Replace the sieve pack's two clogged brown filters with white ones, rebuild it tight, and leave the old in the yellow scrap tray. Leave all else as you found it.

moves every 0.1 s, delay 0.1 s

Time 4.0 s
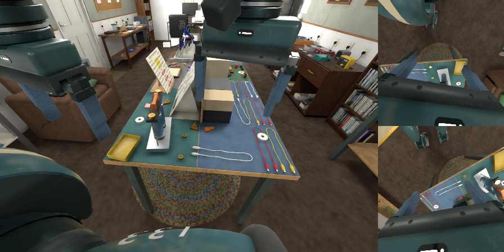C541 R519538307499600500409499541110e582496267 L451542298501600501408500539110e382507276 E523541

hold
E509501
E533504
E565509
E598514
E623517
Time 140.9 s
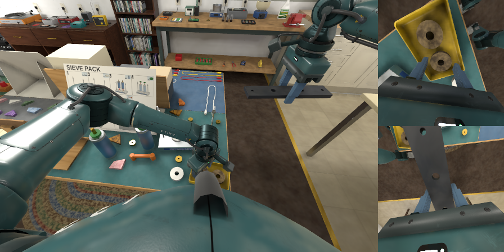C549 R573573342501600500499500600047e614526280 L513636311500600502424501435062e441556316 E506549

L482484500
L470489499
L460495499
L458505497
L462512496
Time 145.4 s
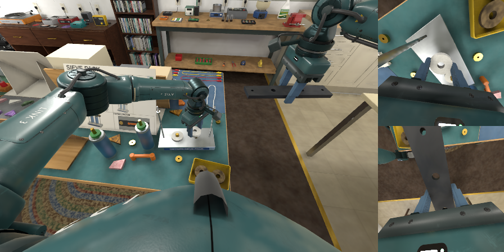C549 R573573342501600500499500600047e614526280 L508627351499600502430501428049e444550317 E506549

hold
hold
hold
L500501500
L500503500
L501505500
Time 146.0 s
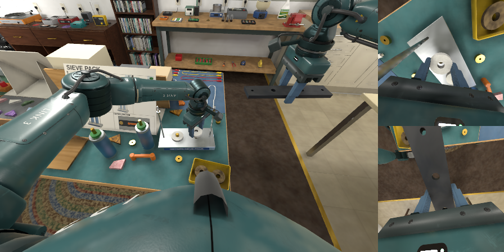C549 R573573342501600500499500600047e614526280 L509628351500600502430501428049e444551317 E506549

L500506500
L500506500
L500505500
L500505500
L500506500
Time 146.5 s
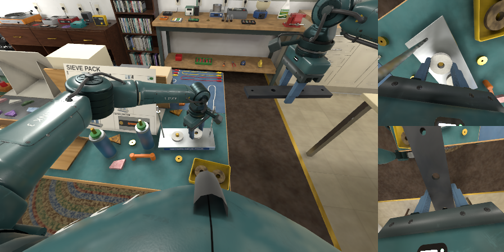C549 R573573342501600500499500600047e614526280 L509631351500600502430501428049e445553316 E506549

L500506500
L500505500
L500505500
L500505500
L500505500
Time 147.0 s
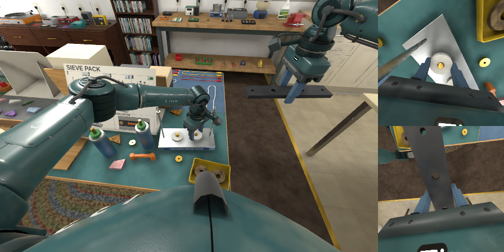C549 R573573342501600500499500600047e614526280 L509634351500600502430501428049e445554316 E506549

L500505500
L500504499
L500502499
hold
hold
L500502500500500500520
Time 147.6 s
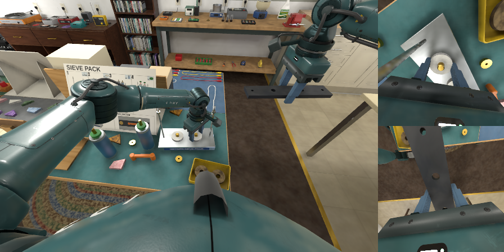C549 R573573342501600500499500600047e614526280 L509635351500600502430501428049e446555316 E506549

hold
hold
hold
hold
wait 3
L499497500
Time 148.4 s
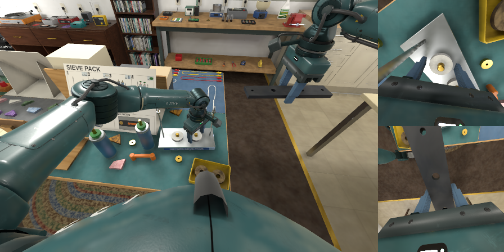C549 R573573342501600500499500600047e614526280 L509636351500600502430501428069e446555316 E506549

L499495500
L500492499
L499490499500500500503
L493483498
L486476495
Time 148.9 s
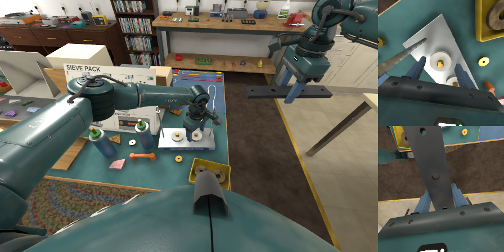C549 R573573342501600500499500600047e614526280 L507630351499600502430501428072e443552316 E506549

L477469490
L470466486499499500500
L465467483
L463469480499500500500
L462471479
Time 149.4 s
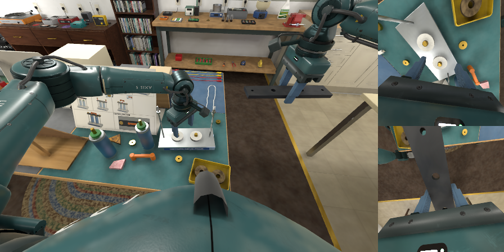C549 R573573342500600500499500600047e614526280 L491613343500600502431502428072e422541315 E506549

Re500500500 L461473479499499500500e458481485
L459476479499495500500
L457478479499490500500
L456481481499487500500
L454483483499484500500
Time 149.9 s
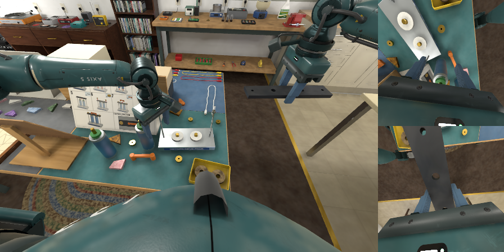C549 R573573342501600500499500600047e614526280 L468600333500600502440502420072e398533303 E506549

L453486486499483500500
L451489489499482500500
L451492492499482500500
L450494496499482500500
L450496502500483500500e477499465
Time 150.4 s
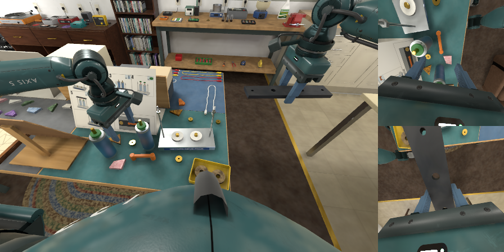C549 R573573342501600500499500600047e614526280 L441594328500600502470502405072e378533283 E506549

L449498506500483500500
L451501511500484500500
L455503514499486501500
L465504514499489501500
L476504511500492500500
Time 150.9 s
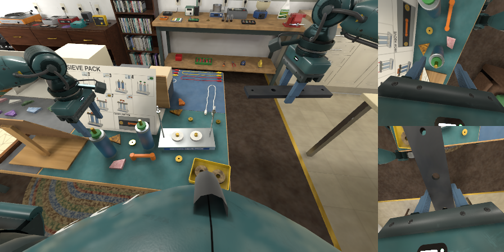C549 R573572342501600500499500600047e614526280 L416594333500600501498501400072e372535271 E506549

L489503506
hold
L500500500
hold
hold
L500511499
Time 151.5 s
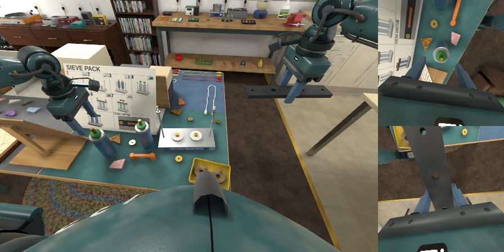C549 R573572342501600500499500600047e614526280 L413595335500600501501501400072e371535271 E506549

L500523499
L500530499
L500532500
L500532500
L500531500
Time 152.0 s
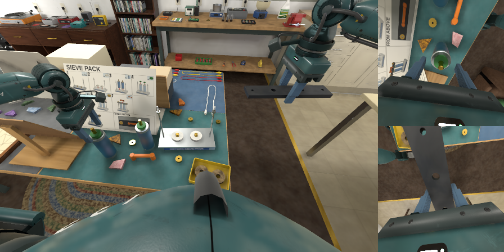C549 R573572342501600500499500600047e614526280 L413609335500600501501501400072e372538272 E506549

L499524500
L499516499
L500508499
hold
hold
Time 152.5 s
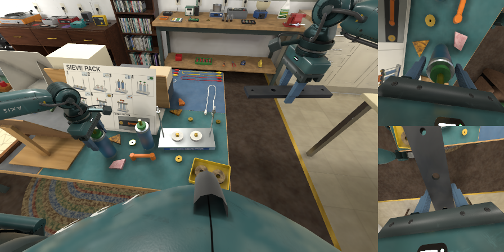C549 R573572342501600500499500600047e614526280 L413619335500600501500501400072e373540274 E506549

L500500500500500501470
hold
hold
L500499500
hold
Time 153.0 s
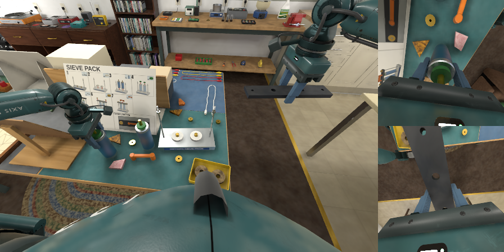C549 R573572342501600500499500600047e614526280 L413619335499600501500501400053e373540274 E506549

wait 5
L500499500
hold
hold
L500493500e499495499
L500486500
L500479500
L502475499
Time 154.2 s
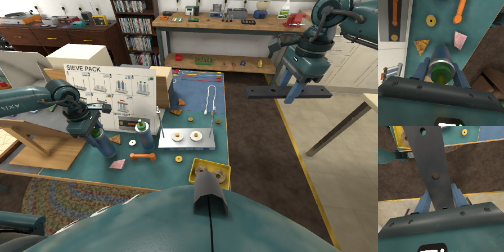C549 R573573342501600500499500600047e614526280 L413614335499600501500501400053e372539273 E506549

L511476497
L522480493
L535483489
L545484486
L549486487e513493523
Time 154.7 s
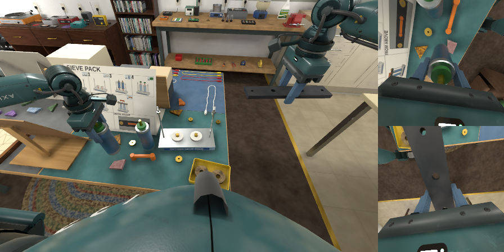C549 R573573342501600500499500600047e614526280 L427603330499600501501501400053e374537277 E506549

L551488489499500499500e517493528
L552490491e522493532
L552491495e526494534
L552493499500500500500e533495537
L552495503e539495537
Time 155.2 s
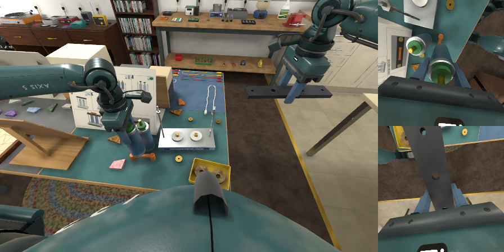C549 R573573342501600500499500600047e614526280 L456599326499600501501501400053e388533295 E506549

L552497508500500500500
L551498512
L550499517
L549501521
L547503525
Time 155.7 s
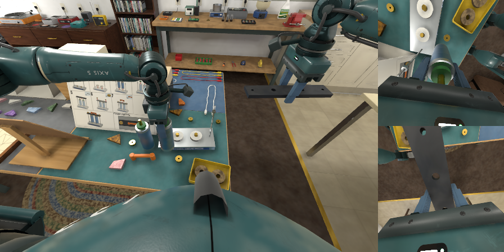C549 R573572342501600500499500600047e614526280 L484598333499600500501500400053e412532311 E506549

L545504529501500500500
L541505532
L537506533
L528506528
L517506519
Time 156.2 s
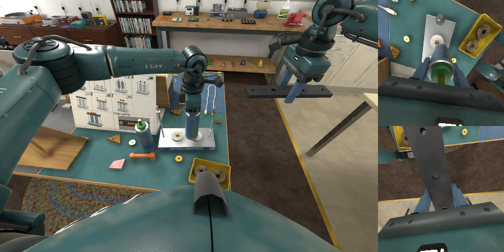C549 R573572342501600500499500600047e614526280 L506601348499600500501500400053e437536318 E506549

L507503511
hold
hold
hold
hold
hold
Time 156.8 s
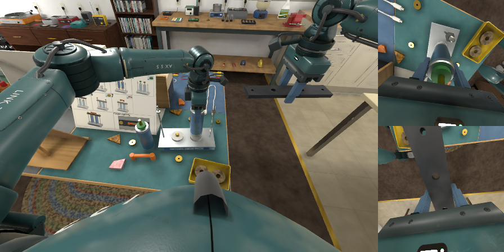C549 R573572342501600500499500600047e614526280 L508602351499600500501500400053e440537318 E506549

hold
L500500500
L501502500
L501504500
L501505500
L501504500
L500503500
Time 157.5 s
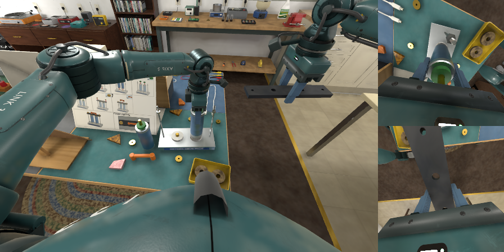C549 R573572342501600500499500600047e614526280 L509605351499600500501500400053e441539318 E506549

L499503500
L499504500
L500504500
L500503500
L500503500
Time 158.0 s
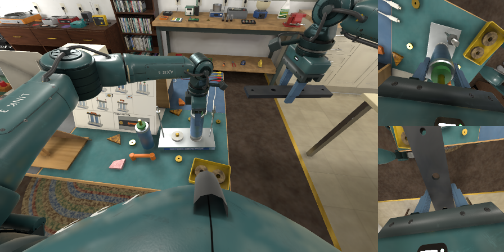C549 R573572342501600500499500600047e614526280 L508607351499600500501500400053e441540318 E506549

L500503500
hold
hold
L500501500500500500519
hold
hold
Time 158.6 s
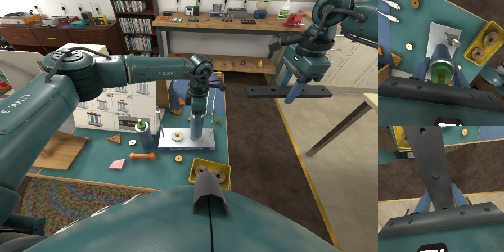C549 R573572342501600500499500600047e614526280 L508608351499600500501500400060e441540318 E506549

hold
hold
hold
L500497500
L500493500
L500488500
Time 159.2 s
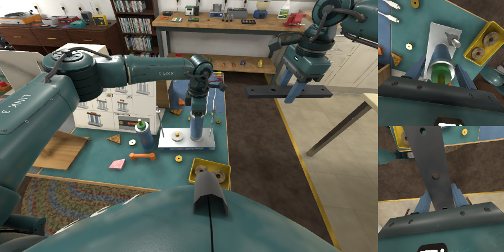C549 R573572342501600500499500600047e614526280 L508607351499600500501500400072e441540318 E506549

L500484499
L500480500
L498478500
L489482499
L478487498500501500500
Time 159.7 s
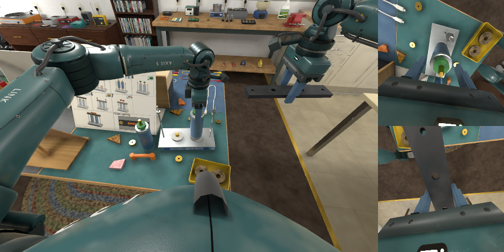C549 R573572342501600500499500600047e614526280 L508598351499600500501500400072e438535318 E506549

L464491498500504500500e466491496
L453492498500508500500e458491493
L448494497499511500500
L448495496499513500500
L449496495500515500500
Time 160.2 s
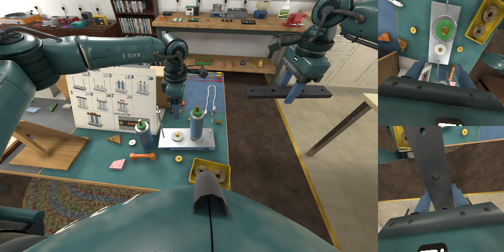C549 R573573342501600500499500600047e614526280 L485593350500600500487500401072e416532313 E506549

L449498494500515500500
L450501491499514501500
L454503489499513501500
L465506489500510500500
L477507491500506500500
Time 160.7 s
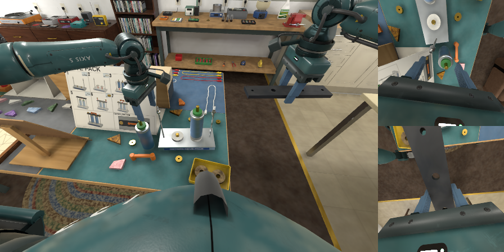C549 R573573342501600500499500600047e614526280 L458593346499600501462500408072e395533301 E506549

L488505495
hold
hold
hold
hold
L501511500
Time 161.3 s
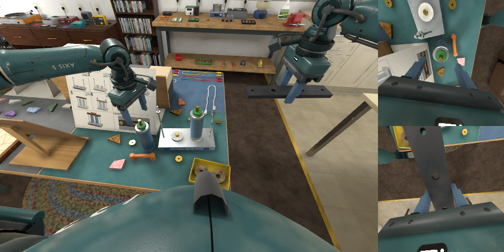C549 R573573342501600500499500600047e614526280 L454595345499600501459500409072e393533299 E506549

L501523500e502505502
L500530500
L500531500
L500532499
L500531500
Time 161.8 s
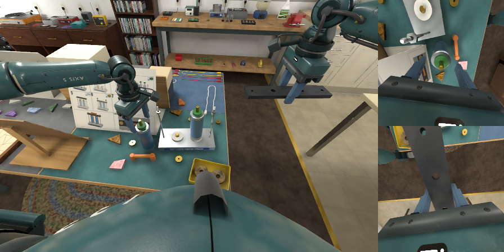C549 R573573342501600500499500600047e614526280 L454609345499600500459500409072e394539301 E506549

L499525500
L499516500
L500507500
hold
hold
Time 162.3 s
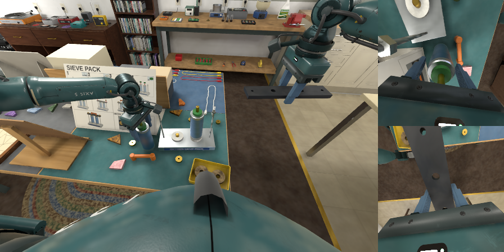C549 R573573342501600500499500600047e614526280 L454619345499600501459500409072e395543301 E506549

L500500500500500500470
hold
hold
hold
hold
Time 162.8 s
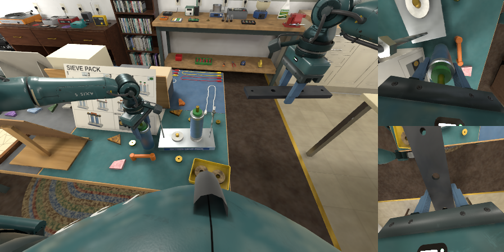C549 R573573342501600500499500600047e614526280 L454619345499600501459500409054e395543301 E506549

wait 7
L501495500
L501488500
L501479500
L501474499
L504475493
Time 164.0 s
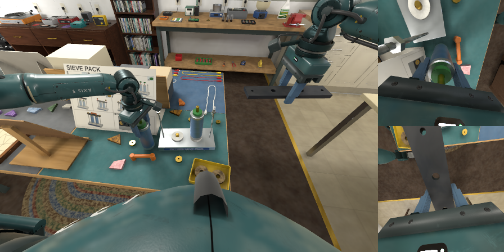C549 R573573342501600500499500600047e614526280 L454613344499600500459500409054e394540301 E506549

L511477486
L520479480500495500500
L529481477500490500500e511489508
L536485483500487500500
L540489494499485500500
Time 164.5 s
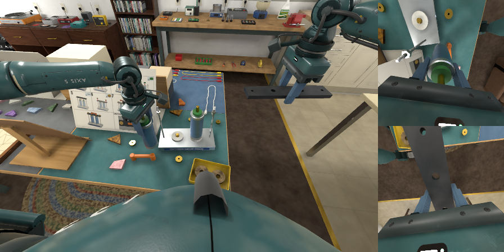C549 R573573342501600500499500600047e614526280 L465601336499600501468501405054e398535304 E506549

L539494510500485500500
L536500523500485500500
L529504531500486500500
L522506533501488500500
L515507527501492500500
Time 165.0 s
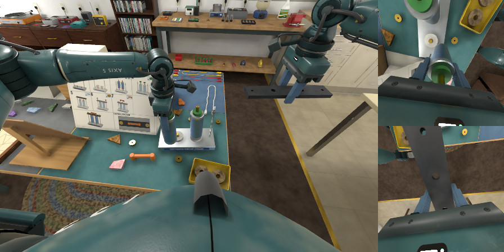C549 R573573342501600500499500600047e614526280 L483601345499600500495500400054e417536313 E506549

L508506519
L503502510501499500500
hold
hold
L499499500
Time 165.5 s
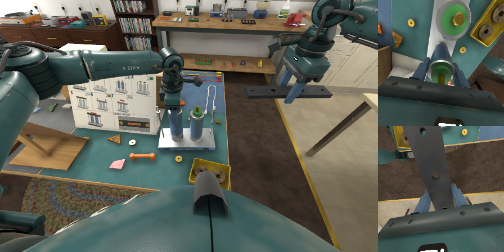C549 R573573342501600500499500600047e614526280 L487603351499600500501500400054e421537315 E506549

hold
hold
L500499500
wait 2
L501501500
L502503500
L502504500
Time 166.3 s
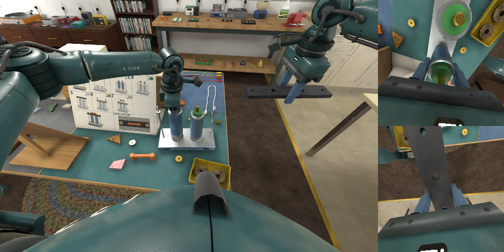C549 R573573342501600500499500600047e614526280 L487604352499600500501500400054e422538315 E506549

L501504500
L500504499
L499503499
L500504500
L500504500
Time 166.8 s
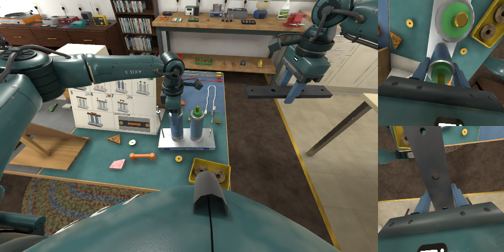C549 R573573342501600500499500600047e614526280 L487607352499600500501500400054e422539315 E506549

L500503500
L500503500
hold
hold
hold
L500501500500500500518
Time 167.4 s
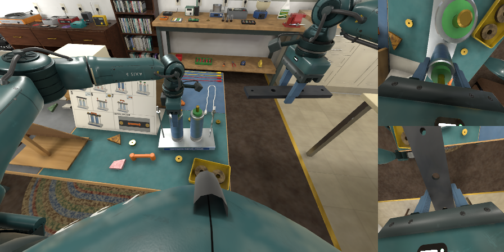C549 R573573342501600500499500600047e614526280 L487608352499600500501500400054e422540315 E506549

hold
hold
hold
hold
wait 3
L500497500
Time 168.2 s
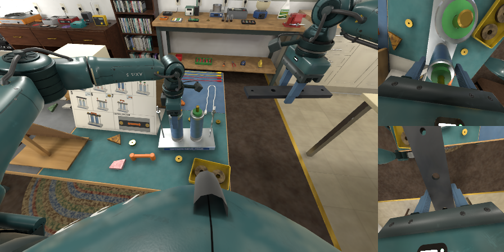C549 R573573342501600500499500600047e614526280 L487608352499600500501500400072e422540315 E506549

L500493500
L500488500
R498500500 L500484500
R486503502 L500480500
R472506504 L498477499500500500472
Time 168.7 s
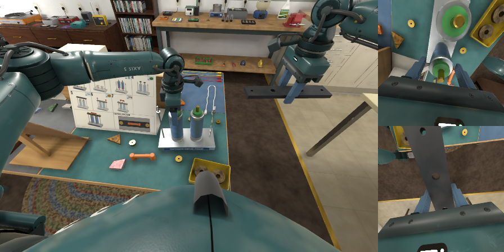C549 R571573342500600500499500600047e613526281 L487601352499600500501501400072e422537315 E506549

R460509506 L490475497
R453510507 L481473494
R449510506 L471474486e471483488
R449509506 L465477476
R449509506 L463486467
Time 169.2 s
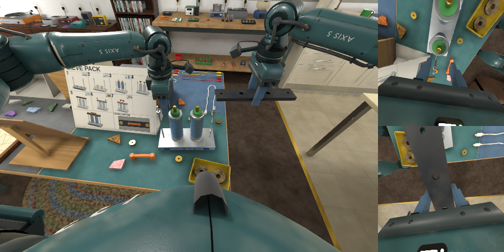C549 R545579346501600500499500600047e598527293 L475587346499600501501501400044e409529309 E506549

R449507506 L465498461499500500500
R448506506e460499519 L467509461
R449505506e459497516 L469517465
R449506506e457501514 L475518474
R450508505 L482514484
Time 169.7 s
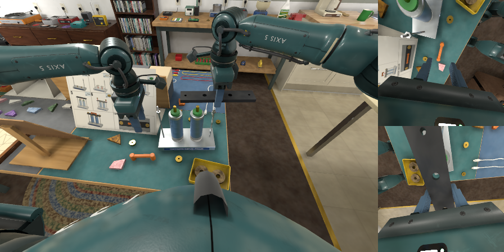C549 R518583349501600500499500600047e576528303 L458592328499600501501501400044e390531296 E506549

R452513505 L491508493499500500500
R457517506 L497503498
R469517505
R481514503
R492508502
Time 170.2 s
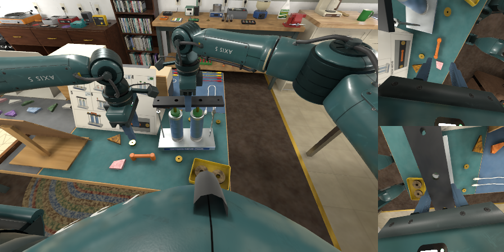C549 R498591352501600500499500600047e557533306 L456594326499600500501500400044e387532294 E506549

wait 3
R500499500
hold
hold
R500500500
R500501500
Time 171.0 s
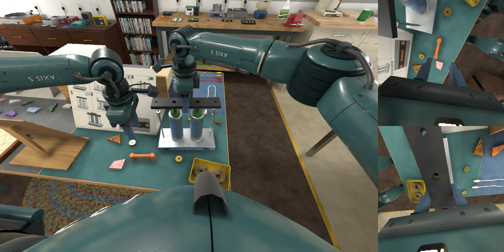C549 R497592352501600501499499600047e556533306 L456594326499600500501500400044e387532294 E506549

R500503499
R500505499
R500505500
R500505501
R500505500
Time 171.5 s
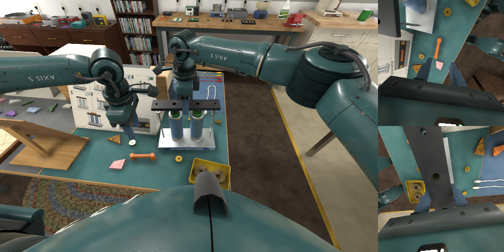C549 R497594352501600501499499600047e556535306 L456594326499600500501500400044e387532294 E506549

R500505500
R500505500
R500504500
hold
hold
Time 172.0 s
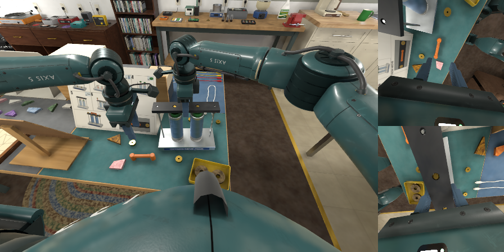C549 R497597352501600501499499600047e556536306 L456594326499600500501500400044e387532294 E506549

R500501499
R500502499
R500504500
R500505500
hold
